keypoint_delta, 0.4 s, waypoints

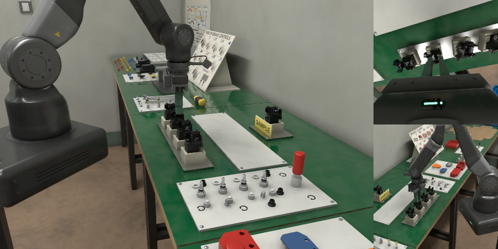R -26 314 965, 0 100 0, 12 0 -99, 16. Base. Camera 406, 0 35 94, 100 0 0

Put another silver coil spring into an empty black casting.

R575489365498500499501499500 B500500500
